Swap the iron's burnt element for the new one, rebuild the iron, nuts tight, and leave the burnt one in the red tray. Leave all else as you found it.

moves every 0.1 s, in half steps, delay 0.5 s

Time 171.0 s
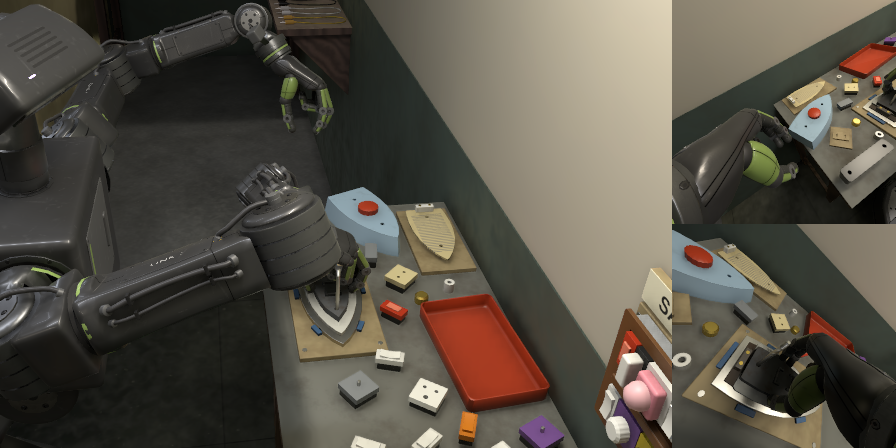C533 R503685487501600500599499515052t515513625i524580625m506579625r490540561l479539555e490612411 L489654574500594465400501504031t515476624i524430626m506430626r490459566l479461560e394635586

R498492496r500501499l500501499
R498484496
R498474496
R496472495t504535489i498478496m499479494r499501499l500501499
R497466497
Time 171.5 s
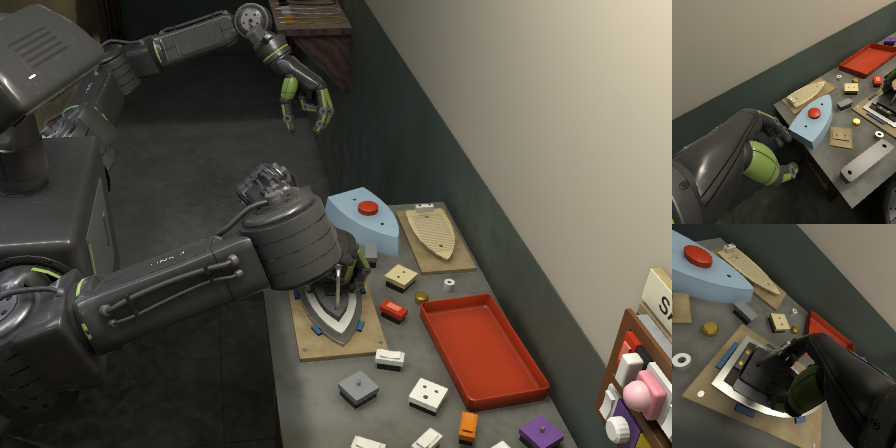C533 R503685487501600500599499515052t515513625i524580625m506579625r490541557l479540552e490612411 L489654574500594465400501504031t515476624i524430626m506430626r490459566l479461560e394635586

R497472497t502517494i498486497m499485497r499502499
R499484498i499490498m500491499r500501500
Rt497482509i501504503m501505506r500498510l501497509
Rt498484509i502503503m501504506
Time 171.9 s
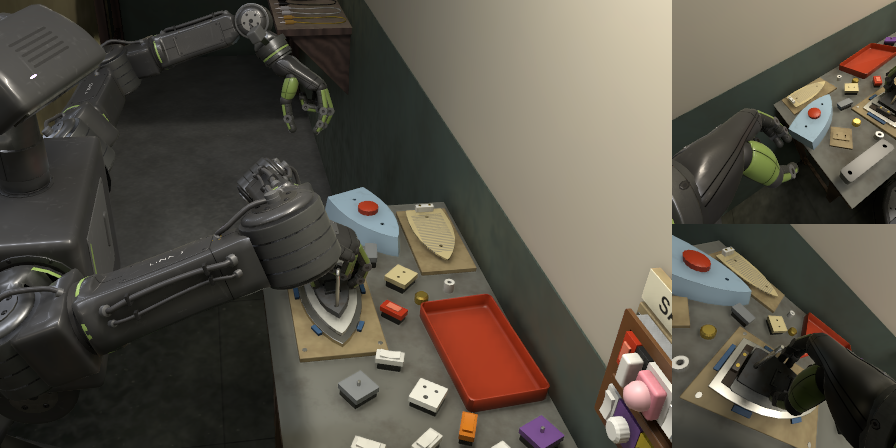C533 R504682487502600500599498515031t515528623i524574625m506574624r490541557l478541551e490611410 L489654574500594465400501504031t515476624i524430626m506430626r490459566l479461560e394635586

Rt498488507i501501502m501502504
Rt499500502i500497501m500497501r500500503
Rt500506500i500495500m500495500
Rt500491500i500506500m500510500
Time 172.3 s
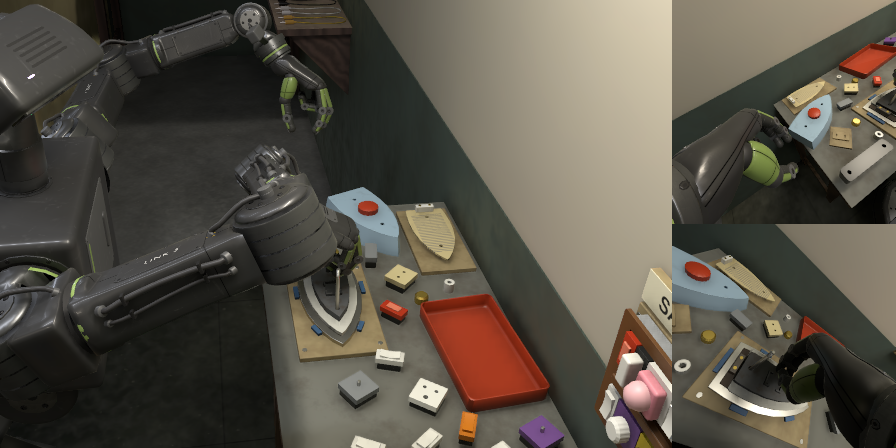C533 R503677487501600500599499515000t517550616i522557623m505553620r490543556l478542551e489608409 L489654574500594465400501504031t515476624i524430626m506430626r490459566l479461560e394635586

R499500498t500478500i500520500m500523500
R497502499t500468500i500530500m500532500
R497502499
R497502499
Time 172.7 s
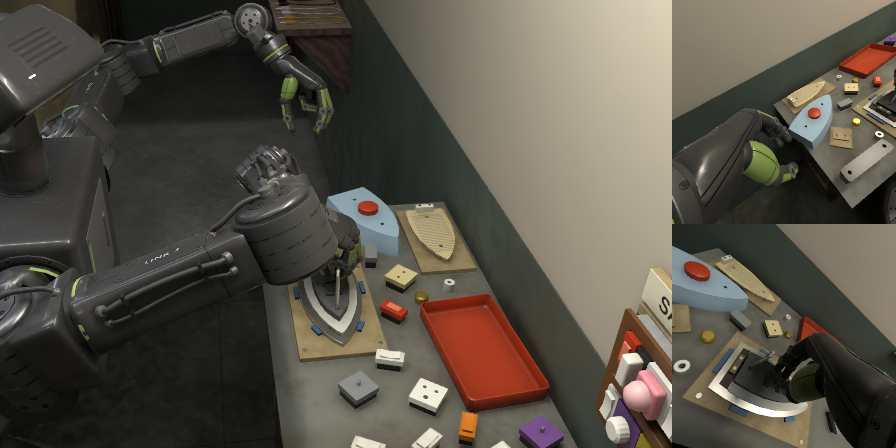C533 R503677487501600500599499515003t515539625i524558626m506555626r490540566l479539560e489608409 L489654574500594465400501504031t515476624i524430626m506430626r490459566l479461560e394635586

R499502498
R499502498
R499502498
R497502499
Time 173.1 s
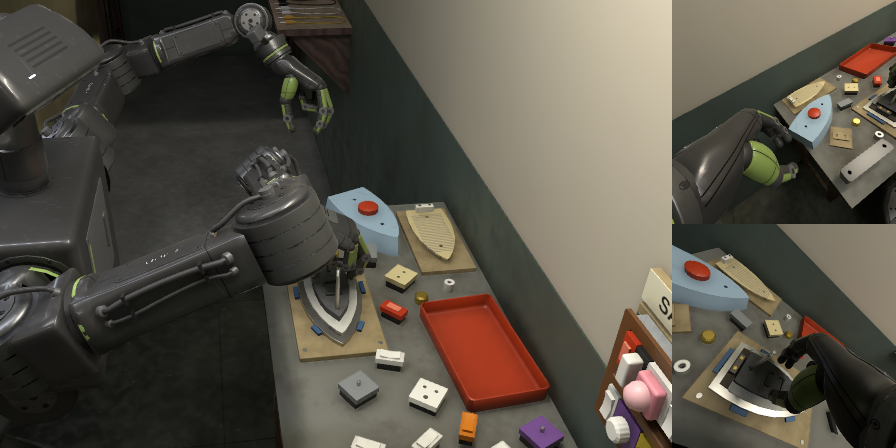C533 R503678487501600500599499515059t515510625i524585626m506584626r490540566l479539560e489608409 L489654574500594465400501504031t515476624i524430626m506430626r490459566l479461560e394635586

R497502499
R499502498
R499502498
R499502498
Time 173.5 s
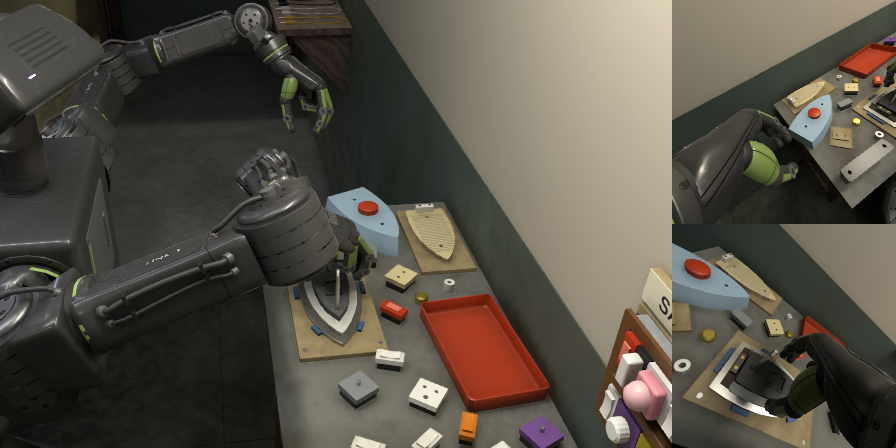C533 R503679487501600500599499515067t515506625i524588626m506588626r490540566l479539560e489609409 L489654574500594465400501504031t515476624i524430626m506430626r490459566l479461560e394635586

R497502499
R497504499
R499506498
R499508498
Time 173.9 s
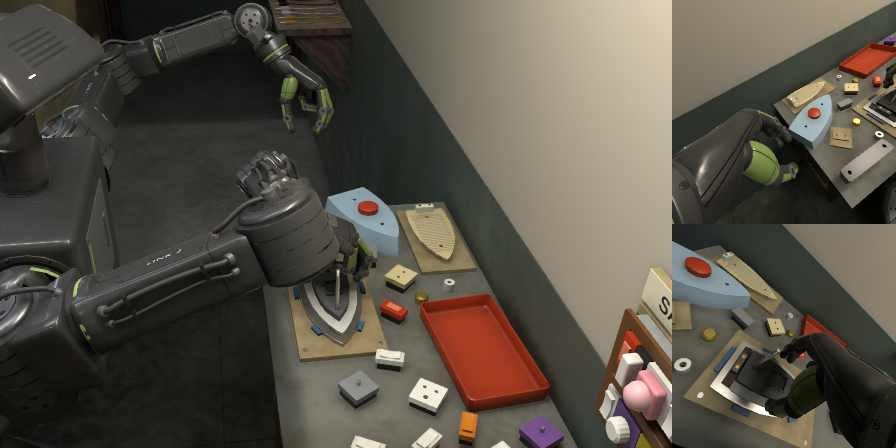C533 R503680487501600500599499515067t515506625i524588626m506588626r490540566l479539560e489610410 L489654574500594465400501504031t515476624i524430626m506430626r490459566l479461560e394635586

R499512498
R497516499
R497516499
R499512498
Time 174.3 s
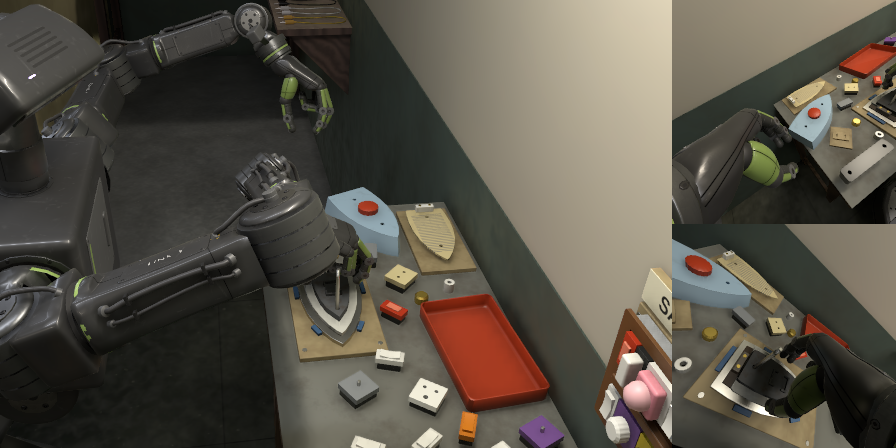C533 R503681487501600500599499515067t515506625i524588626m506588626r490540566l479539560e489610410 L489654574500594465400501504031t515476624i524430626m506430626r490459566l479461560e394635586

hold
hold
Rt500502500i500499500m500498500
Rt500505500i500496500m500495500
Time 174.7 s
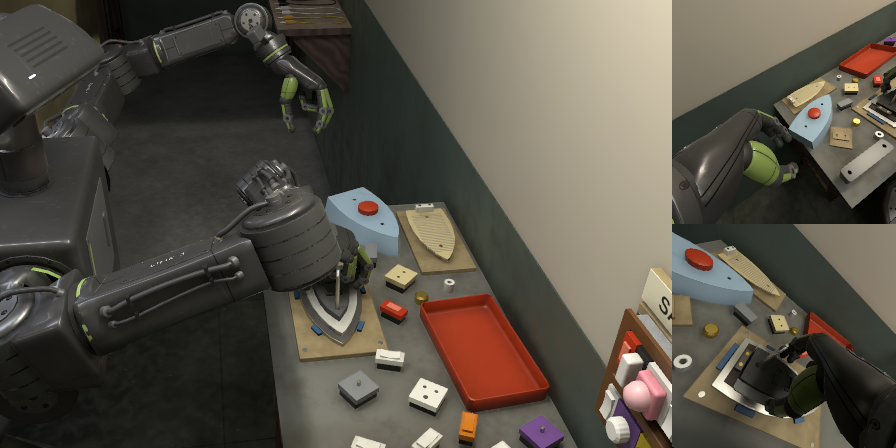C533 R503684488501600500599499515067t515506625i524588626m506588626r490540566l479539560e490612411 L489654574500594465400501504031t515476624i524430626m506430626r490459566l479461560e394635586

hold
Rt500504500i500496500m500495500
Rt500504500i500496500m500495500
Ri500496500m500495500
Rt500504500i500500499m500500499
Rt500508500i500497500m500496499r500500499
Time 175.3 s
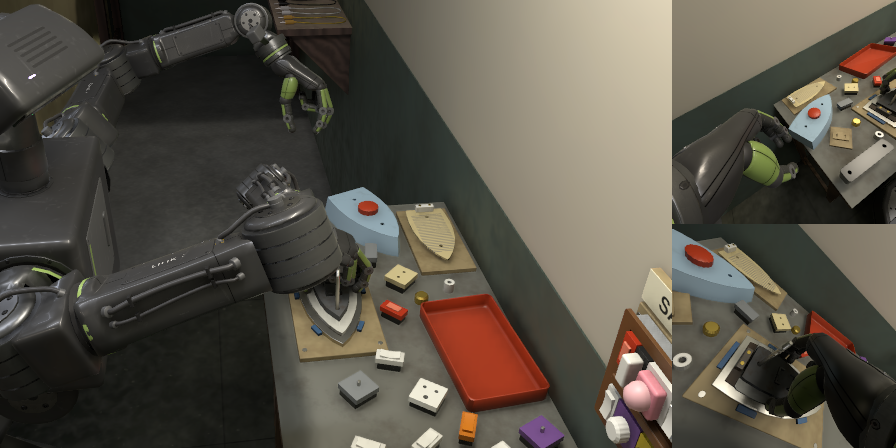C533 R503686488501600500599499515061t515509625i524585626m506585625r490540566l479539560e490613411 L489654574500594465400501504031t515476624i524430626m506430626r490459566l479461560e394635586

Rt501523497i499490499m500489498r500500497l500500498
Rt503535492i498482498m499482496l501500497
Rt503537490i498482497m499482495r500500497
Rt503538489i499480496m499480494r500500497l501501497
hold
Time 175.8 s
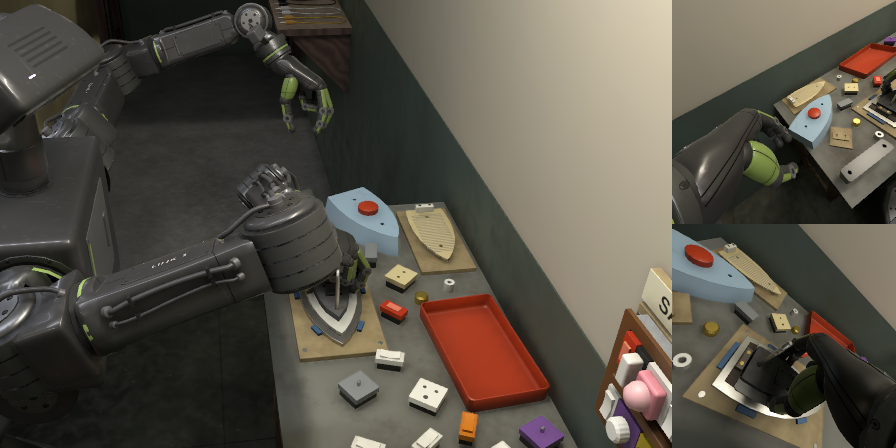C533 R503686488501600500599499515056t515511625i524582625m506581625r490540566l479539560e490613411 L489654574500594465400501504031t515476624i524430626m506430626r490459566l479461560e394635586

Rr500500497l500500498
Rr500501497l500500498
hold
Rr500501497l500501498
hold
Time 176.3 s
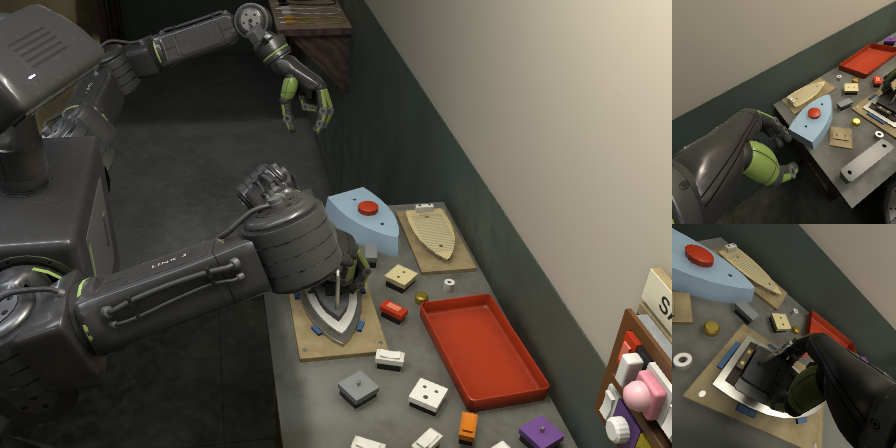C533 R503686487501600500599499515052t515513624i524580625m506579625r490540561l479540555e490613411 L489654574500594465400501504031t515476624i524430626m506430626r490459566l479461560e394635586

hold
R498492496r500501499l500501499
R498484496
R499474498
R499466498
R499462498
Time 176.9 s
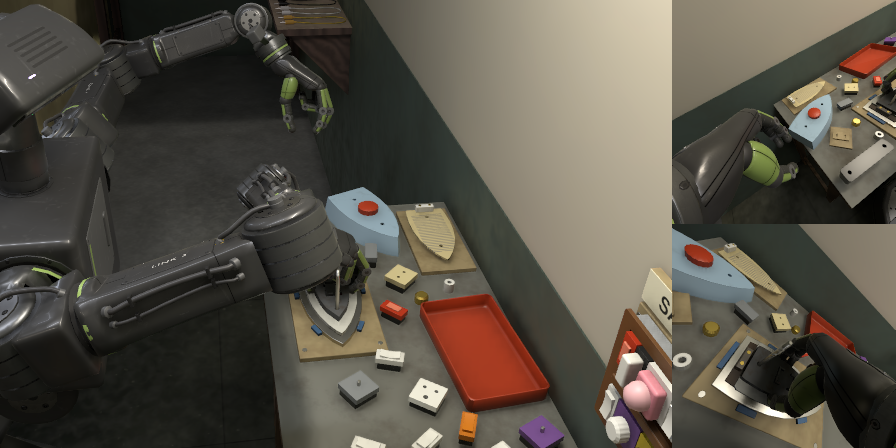C533 R503686487501600500599499515052t515513624i524580625m506579625r490541557l478540552e490613411 L489654574500594465400501504031t515476624i524430626m506430626r490459566l479461560e394635586

R499468498
R499480498e495486502
hold
hold
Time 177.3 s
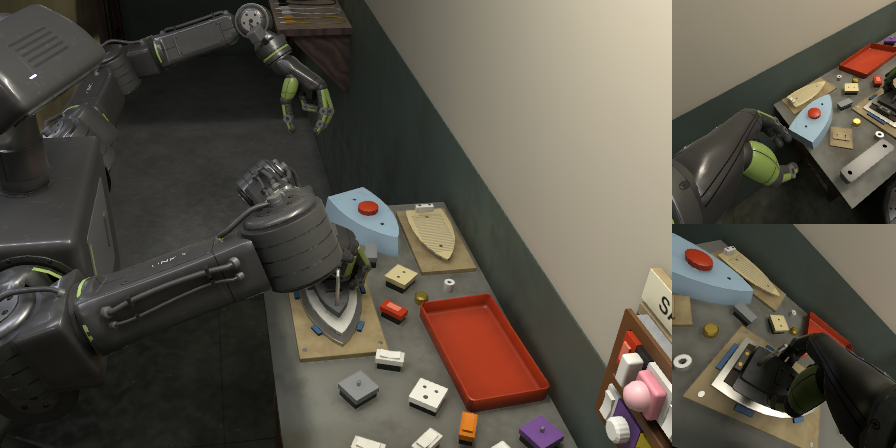C533 R503682487501600500599499515052t515513624i524580625m506579625r490542557l478541552e490611410 L489654574500594465400501504031t515476624i524430626m506430626r490459566l479461560e394635586

hold
R498484496
R499472498
R499464498
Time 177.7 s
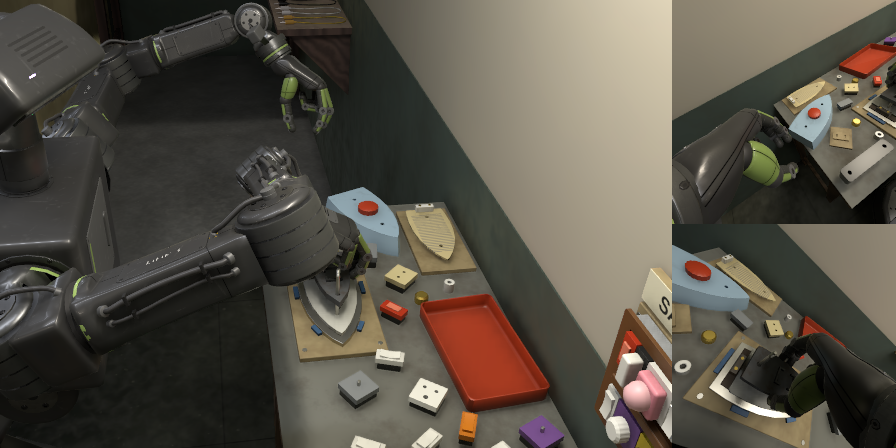C533 R503678487501600500599499515052t515513624i524580625m506579625r490542557l478541552e489608409 L489654574500594465400501504031t515476624i524430626m506430626r490459566l479461560e394635586

R499462498
R499460498
R498460496
R497460497
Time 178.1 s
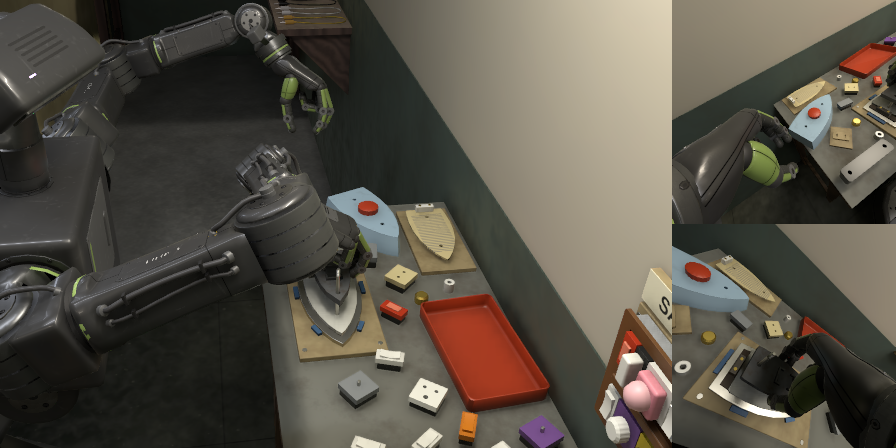C533 R503676487501600500599499515052t515513624i524580625m506579625r490542557l478541552e489608409 L489654574500594465400501504031t515476624i524430626m506430626r490459566l479461560e394635586

R497460499
R499464498e489482500
R499470498e490484502
R498480496
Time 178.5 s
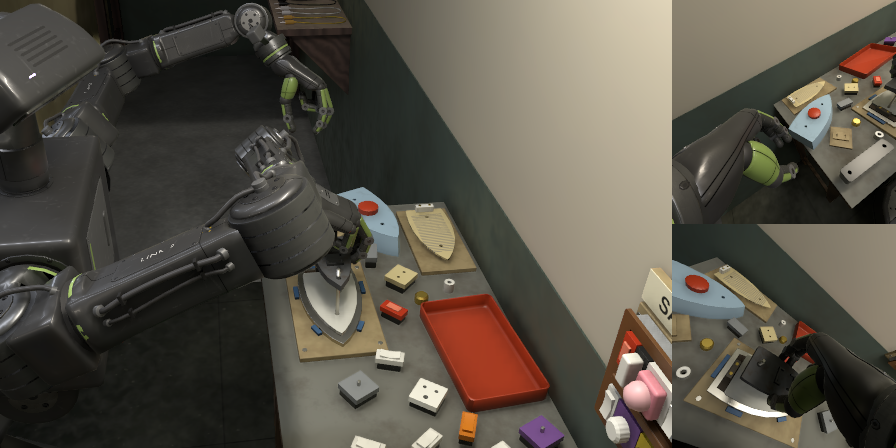C533 R503668487501600500599499515052t515513624i524580625m506579625r490542557l478541552e487604407 L489654574500594465400501504031t515476624i524430626m506430626r490459566l479461560e394635586

hold
hold
hold
R497494488
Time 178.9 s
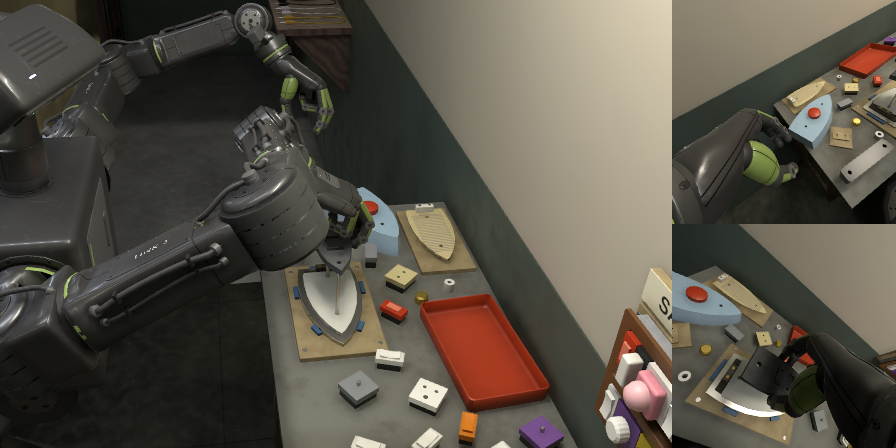C533 R503662487501600500599499515052t515513624i524580625m506579625r490542557l478541552e485601407 L489654574500594465400501504031t515476624i524430626m506430626r490459566l479461560e394635586

R494494472
R494492450
R492490432
R490492413e492492423
R488494403e487494410
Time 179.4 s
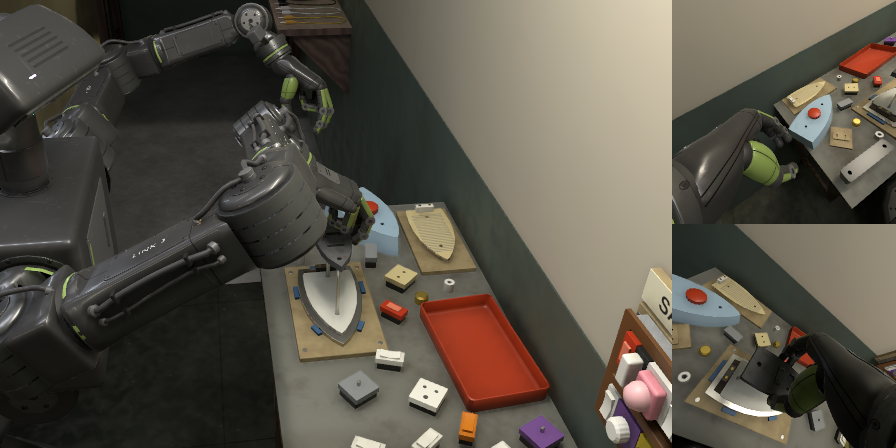C533 R503661487501600500599499515052t515513624i524580625m506579625r490542557l478541552e485601406 L489654574500594465400501504031t515476624i524430626m506430626r490459566l479461560e394635586

R486496399e482502405
R487496396498500501500e479510402
R488496398e472512401
R488496398e463516401
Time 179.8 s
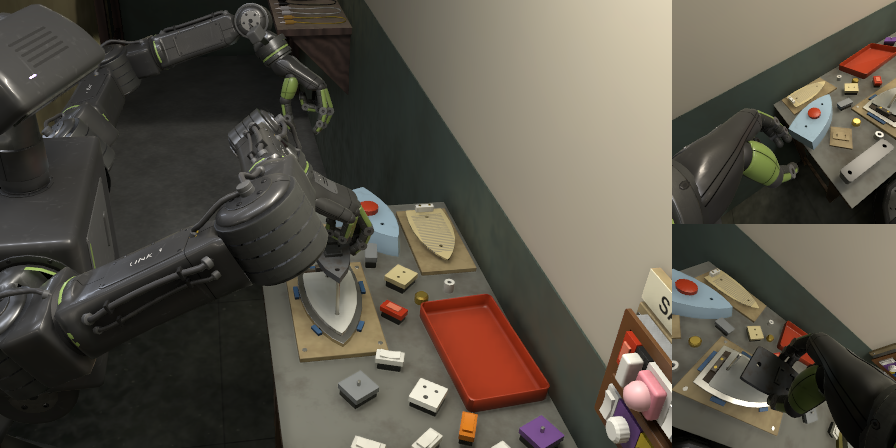C533 R502660475502600501599498515052t515513624i524580625m506579625r490542557l478541552e485600392 L489654574500594465400501504031t515476624i524430626m506430626r490459566l479461560e394635586

R487500401e457524403
R487506405e453532407
R490526422e463540425
R493548440e474544446
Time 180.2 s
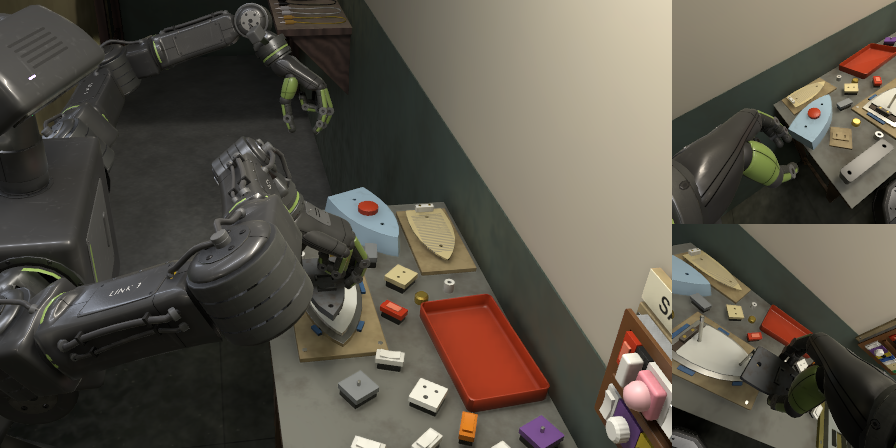C533 R500660453501600501599498515052t515513624i524580625m506579625r490542557l478541552e480602369 L489654574500594465400501504031t515476624i524430626m506430626r490459566l479461560e394635586

R495572465e494544472
R497586484e511546491
R498584495e520542506
R499572498e520534511
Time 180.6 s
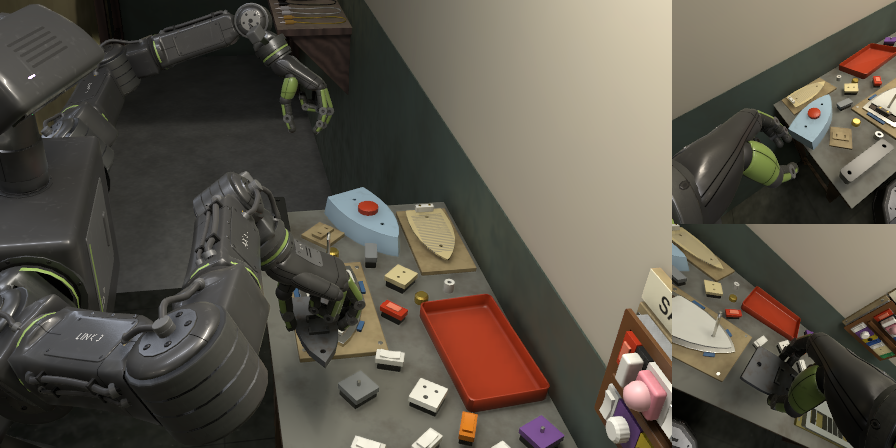C533 R497662432501600501599498515052t515513624i524580625m506579625r490542557l478541552e471609349 L489654574500594465400501504031t515476624i524430626m506430626r490459566l479461560e394635586

R500552500500500500500i497480497m500480495r500501499l500501499
R499534498
R499520498
R497514499
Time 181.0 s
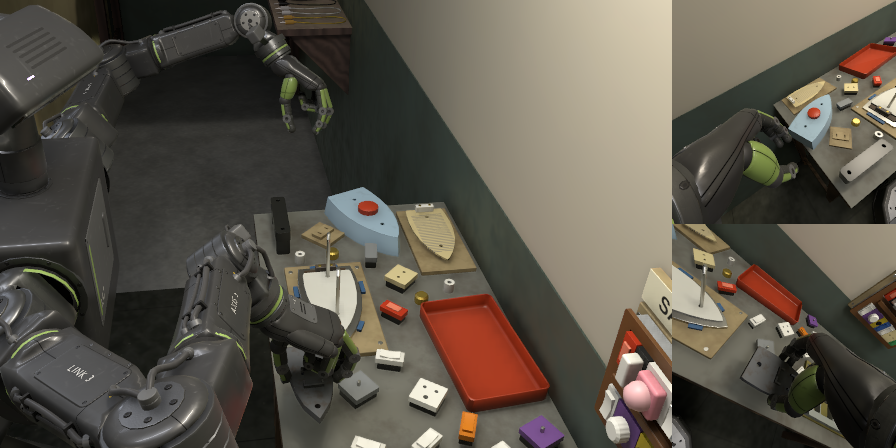C533 R496677425501600500599499515052t515513624i524580625m506579625r490542557l478541552e471617345 L489654574500594465400501504031t515476624i524430626m506430626r490459566l479461560e394635586

R497506499
hold
hold
Rt501520497i499490499m500490498
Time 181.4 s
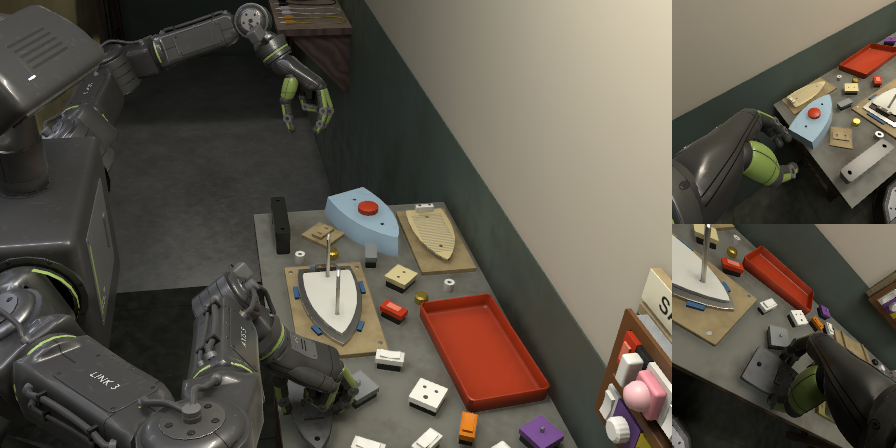C533 R497690425501600500599499515052t515513624i523580625m506579626r490543556l478542551e474623347 L489654574500594465400501504031t515476624i524430626m506430626r490459566l479461560e394635586

Rt499500500i500499500m500499500
R501496497t500498500i500502500m500502500
R499492498t500497500i500504500m500504500
R499482498t501491499i500511500m500510500r500499502l500499501
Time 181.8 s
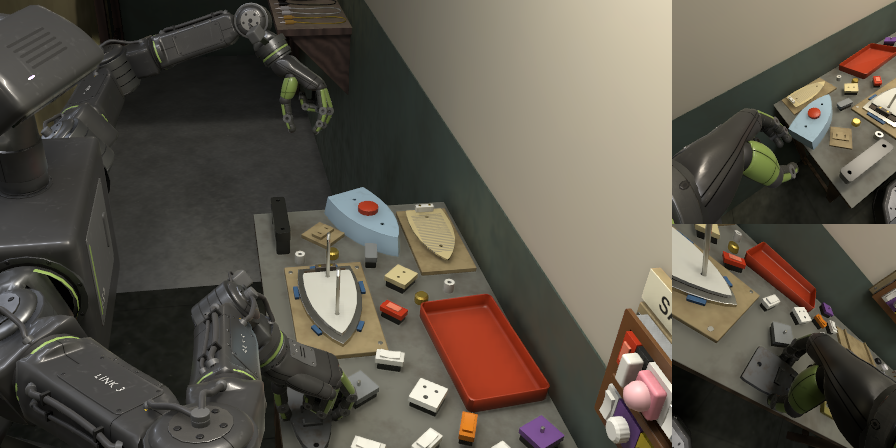C533 R496692426501600500599499515052t515513624i523580626m506579626r490543556l478542551e475625347 L489654574500594465400501504031t515476624i524430626m506430626r490459566l479461560e394635586

R499470498i500509500m500508500r500497503l501497503
R499448498t500496500i501502500m500504500r500498506l501498506
R499426498t500501501r500499504l501499504e479458492
R500408500l500500502e475448493
R500400504t500502500r500500502l500500502e478450501
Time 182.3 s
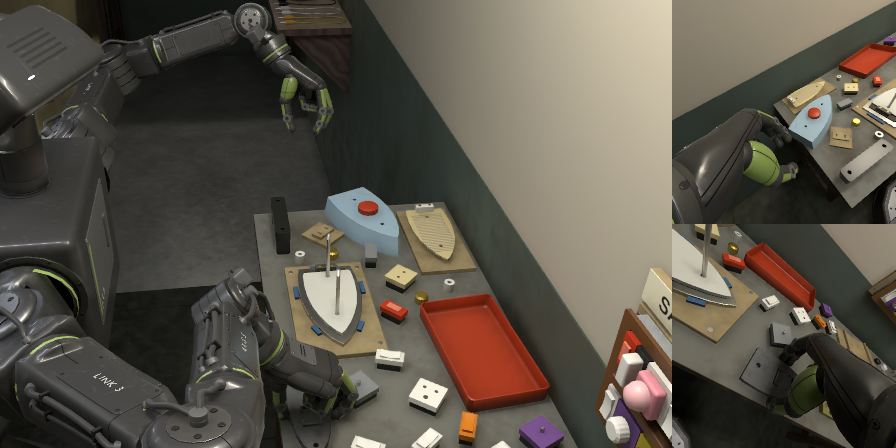C533 R496691426501600500599499515059t515509624i523584626m506582626r490543556l478542551e475625347 L489654574500594465400501504031t515476624i524430626m506430626r490459566l479461560e394635586

R503410521e494450522
R506428543t500501500r500500502
R510454572r500500502l500500502
R512476591r500500502
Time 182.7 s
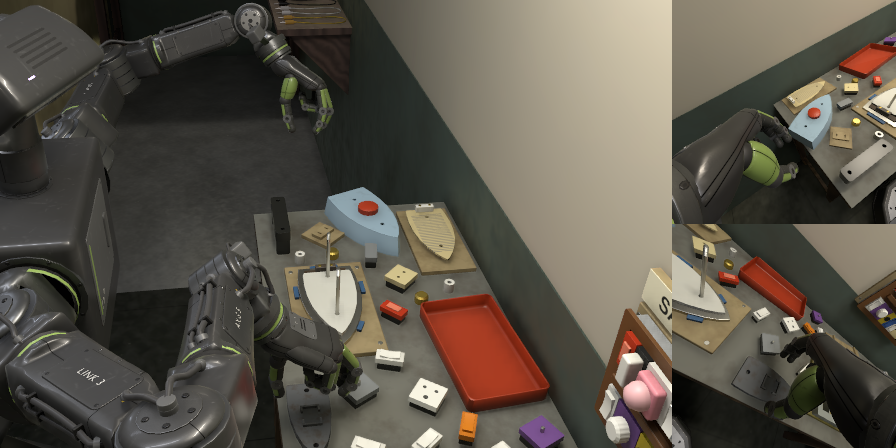C533 R496675426501600500599499515069t515504625i524588626m506588626r490541561l478540556e470616345 L489654574500594465400501504031t515476624i524430626m506430626r490459566l479461560e394635586

R512492602497500499500r500500502
R511498604e539470614
R510500603l501499501e529478612
R512498602e523488608
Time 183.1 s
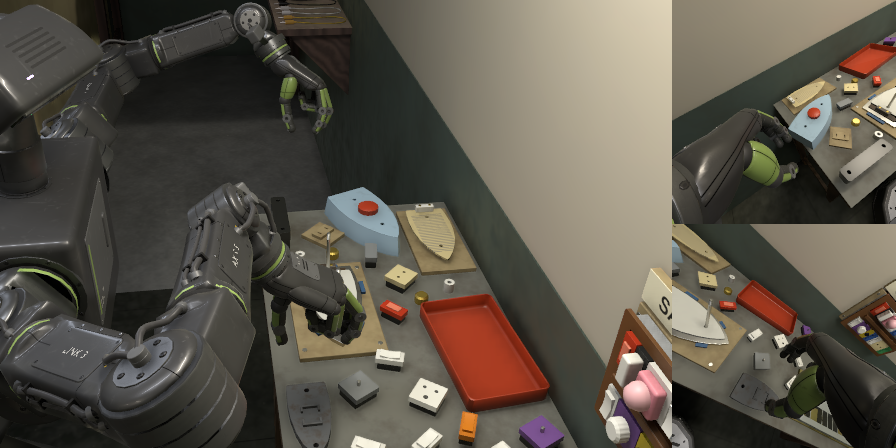C533 R498659435501600500599499515068t515505625i524588626m506588626r490540564l478540558e473605354 L489654574500594465400501504031t515476624i524430626m506430626r490459566l479461560e394635586

R512498602e517494608
R510500598501500497500
R508506584
R507518565
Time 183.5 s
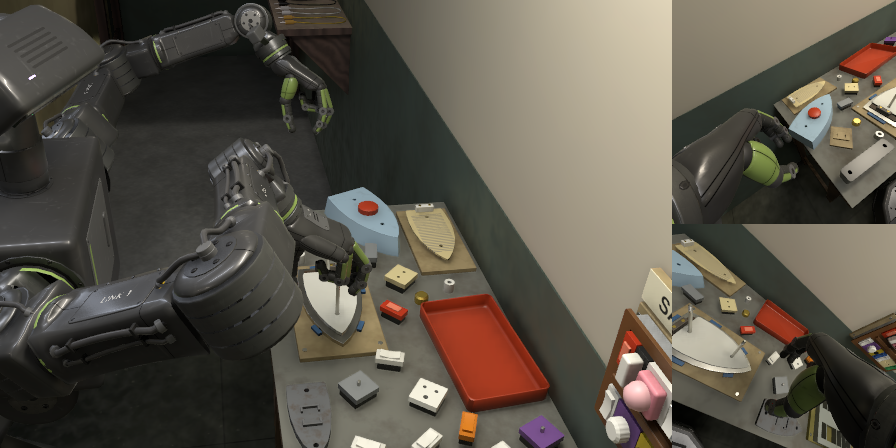C533 R500659459501600498599499515068t515506625i524588626m506588626r490540566l478539559e482599379 L489654574500594465400501504031t515476624i524430626m506430626r490459566l479461560e394635586

R503540538
R500564515
R500576504e512532523
R499576498500500500500e511530519
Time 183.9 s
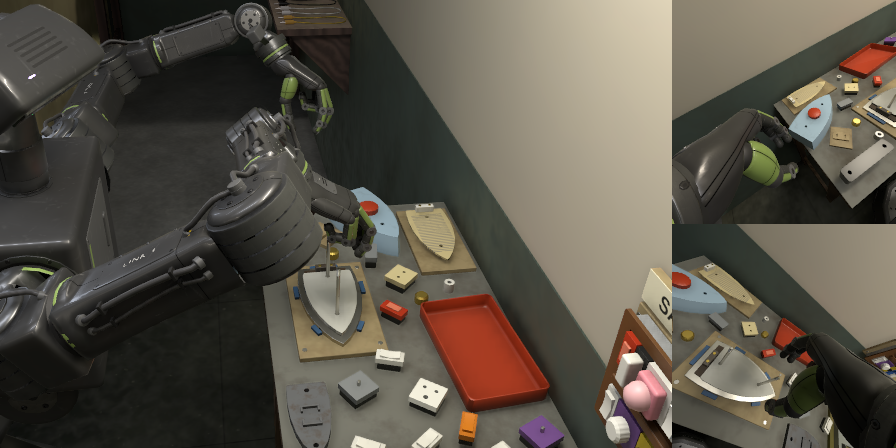C533 R503659480502600498599499514068t515506625i524588626m506588626r490540566l479539560e485599401 L489654574500594465400501504031t515476624i524430626m506430626r490459566l479461560e394635586

R497558497
R497534499
R499514498
hold
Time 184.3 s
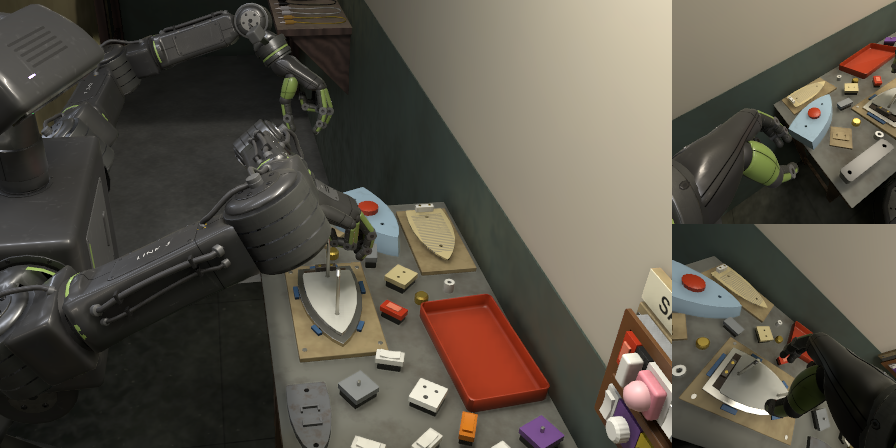C533 R503672486502600498599498514068t515506625i524588626m506588626r490540566l479539560e487605408 L489654574500594465400501504031t515476624i524430626m506430626r490459566l479461560e394635586

hold
hold
R499504498t500488500i500513500m500512500
R499510498
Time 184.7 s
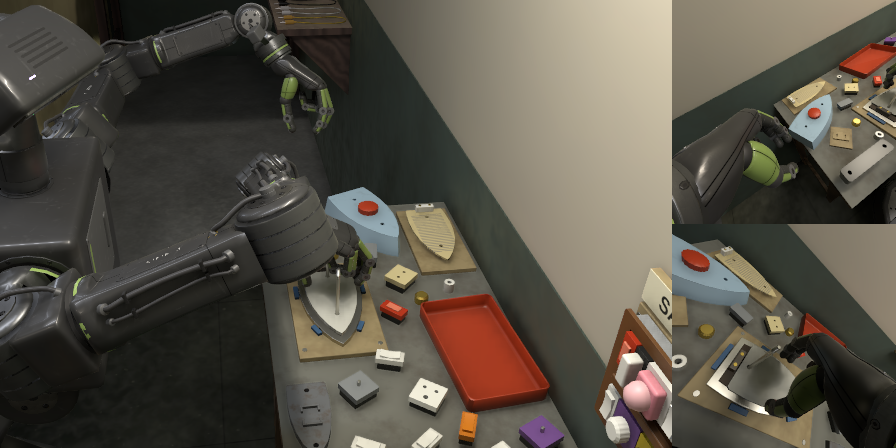C533 R503682486502600498599499515068t515506625i524588626m506588626r490540566l479539560e489609410 L489654574500594465400501504031t515476624i524430626m506430626r490459566l479461560e394635586

R499512498i500509499
R498512496m500503499
R497514497
R497514499
R499514498
